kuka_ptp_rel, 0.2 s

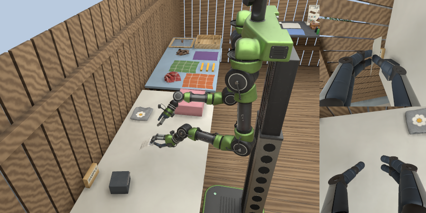R joints -6 -1 94 42 -62 73, 582 -113 192, 57 0 -82, 0 -100 0, 37, tips 0 -28 146, 12 26 147, -12 26 146. L joints -19 -13 101 -15 -52 26, 559 129 226, 98 1 -21, -21 -1 -98, 0, tips 0 6 144, 12 -8 146, -12 -6 146. Torso joints 828. Base. Camera 153 1242 1299, 24 -79 -56, -97 -25 -7

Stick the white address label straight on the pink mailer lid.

R: GRIP(36.6)
L: PTP_REL {A1 -0.03, A2 -0.01, A3 0.01, A4 0.10, A5 0.03, A6 -0.22}
